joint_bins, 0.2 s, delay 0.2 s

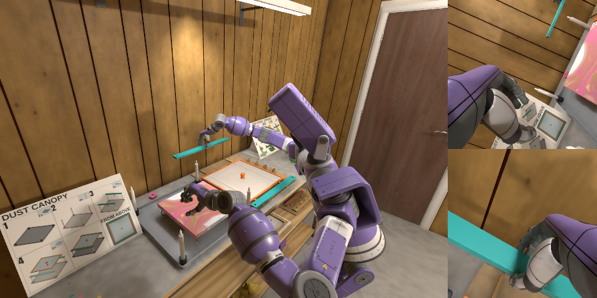R joints 104 65 -63 73 56 -73 47, 604 -518 1086, 11 4 -99, 76 -64 6, 35, tips 15 22 124, 24 72 125, 6 72 125, -10 42 56. L joints 86 62 -49 122 59 -44 -6, 559 150 1135, 67 -6 -74, -41 81 -43, 38, tips 15 -20 125, 24 -73 126, 7 -73 125, -10 -40 66. Torso joints 445. Base. Camera 384 785 1644, 6 -91 -40, -100 -7 1

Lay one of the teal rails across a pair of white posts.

130 105 127 120 117 121 140 53 128 128 128 128 128 128 128 128 128 128 128 128 128 128 128 128 128 128 128 101 128 128 128 128 128 128 128 128 128 128 128 128 128 128 128 128
